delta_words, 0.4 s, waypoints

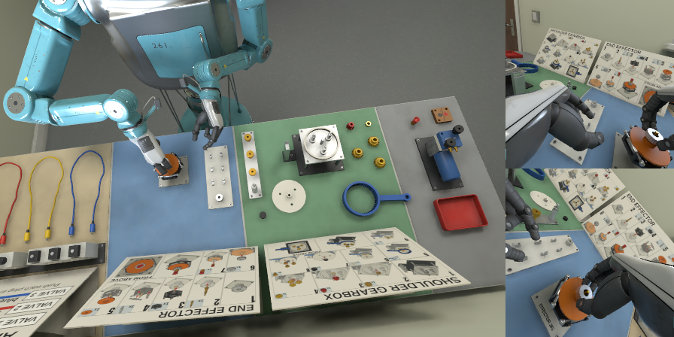R -323 813 312, -4 100 1, 45 3 -89, 22, tips 15 28 124, 24 65 125, 6 64 124. L -208 812 379, -54 57 -61, -75 0 66, 18, tips 15 -24 124, 15 -71 126, 6 -44 74. Base. Camera 1734, -5 94 33, 100 5 0

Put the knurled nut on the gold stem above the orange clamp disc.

R right 1 down 2 away 2 tipnear 2 cw 46 close 15t502516495i499493498m499494498 L right 0 tipaway 0 open 1t500500500i500500500m500500500 B500500500
